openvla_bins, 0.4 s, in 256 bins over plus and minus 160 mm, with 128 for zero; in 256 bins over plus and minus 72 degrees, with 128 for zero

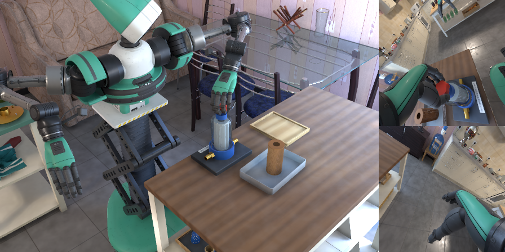R -350 163 1131, 6 82 57, 45 49 -75, 96, tips 15 -12 123, 21 106 124, 4 106 125, -13 107 122, -28 104 102. L 113 -70 1386, 5 82 57, 49 -52 70, 35, tips 16 -22 124, 21 -71 126, 4 -73 125, -13 -65 121, -28 -67 109. Base. Camera 968, -5 -82 -57

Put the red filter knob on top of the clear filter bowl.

128 128 128 128 128 128 255 128 128 128 128 128 128 128 128 128 128 128 128 128 128 128 131 127 129 132 190 171 53 128 128 128 128 128 128 128 128 128 128 128 128 128 128 128 128 128 128
